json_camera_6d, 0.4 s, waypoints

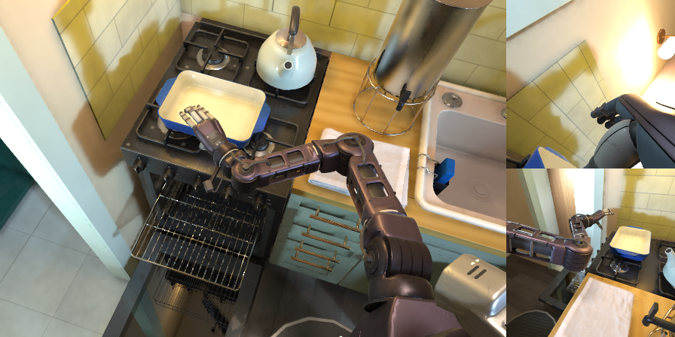R -152 -97 1000, -50 -25 83, -37 -80 -47, 81, tips 13 -10 103, 18 89 104, 3 90 105, -11 90 102, -24 88 86. Camera 1869, 7 -52 -85
{"arm": {"position": [-0.152, -0.097, 1.000], "rotation": [-0.780, 0.545, -0.307, -0.374, -0.800, -0.469], "gripper": 0.081, "thumb": [0.013, -0.010, 0.103], "index": [0.018, 0.089, 0.104], "middle": [0.003, 0.090, 0.105], "ring": [-0.011, 0.090, 0.102], "little": [-0.024, 0.088, 0.086]}}

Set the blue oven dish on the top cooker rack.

{"arm": {"position": [-0.137, -0.088, 1.026], "rotation": [-0.841, 0.486, -0.238, -0.376, -0.841, -0.388], "gripper": 0.081, "thumb": [0.013, -0.010, 0.103], "index": [0.018, 0.089, 0.104], "middle": [0.003, 0.090, 0.105], "ring": [-0.011, 0.090, 0.102], "little": [-0.024, 0.088, 0.086]}}
